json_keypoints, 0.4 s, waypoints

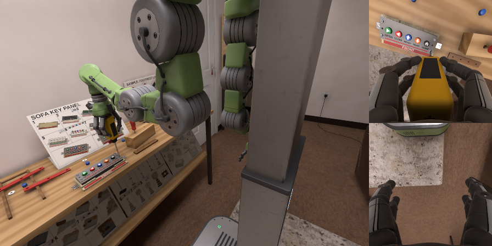R 66 -422 610, 0 0 -100, 100 -1 0, 126, tips 18 -74 147, 18 74 147, -18 74 147, -18 -74 147. L 532 182 998, -1 0 -100, 30 -96 0, 32, tips 19 24 146, 18 -24 146, -18 -26 146, -18 26 145. Base. Camera -181 475 1330, 60 -68 -43, -78 -62 -9
{"right": {"points": [66.0, -421.8, 729.7, -7.5, -421.9, 609.9, 138.6, -422.9, 609.4], "thumb": [18.4, -73.9, 146.7], "index": [18.4, 73.7, 146.7], "middle": [-18.4, 73.7, 146.7], "ring": [-18.4, -73.7, 146.7]}, "left": {"points": [533.1, 182.9, 1118.0, 540.0, 157.8, 998.1, 524.7, 207.1, 998.0], "thumb": [18.6, 23.6, 145.7], "index": [18.4, -24.0, 145.8], "middle": [-18.4, -25.5, 145.6], "ring": [-18.4, 25.8, 145.3]}, "base": [0.0, 0.0, 0.000]}

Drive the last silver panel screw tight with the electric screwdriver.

{"right": {"points": [65.9, -421.8, 729.6, -7.5, -422.0, 609.9, 138.6, -422.9, 609.4], "index": [18.4, 73.6, 146.7], "middle": [-18.4, 73.6, 146.7], "ring": [-18.4, -73.6, 146.7]}, "left": {"points": [532.4, 182.5, 1128.1, 537.4, 164.6, 1008.2, 526.5, 199.6, 1008.1], "thumb": [17.5, -1.1, 135.8], "index": [21.4, 11.2, 129.7], "middle": [-15.4, 11.7, 128.5], "ring": [-15.4, -12.0, 128.3]}, "base": [0.0, 0.1, 0.000]}
